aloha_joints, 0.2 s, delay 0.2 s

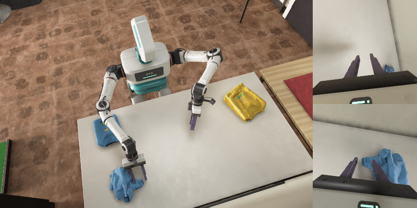R joints 99 23 -102 49 -96 54 30, 779 -235 56, 61 1 -79, 1 -100 0, 58. L joints 129 36 -110 84 -67 71 115, 586 157 201, 40 -23 -89, 84 -29 45, 40. Torso joints 201. Base. Camera 1013 -99 1344, -49 7 -87, 26 96 -7
[2.246, 0.635, -1.927, 1.466, -1.168, 1.236, 2.000, 0.31, 1.720, 0.402, -1.788, 0.855, -1.679, 0.951, 0.527, 0.45, 0.201, 0.000, 0.000, 0.000]

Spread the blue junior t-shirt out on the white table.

[2.245, 0.636, -1.926, 1.466, -1.167, 1.236, 1.999, 0.31, 1.664, 0.369, -1.788, 0.786, -1.682, 0.903, 0.501, 0.43, 0.201, 0.000, 0.000, 0.000]
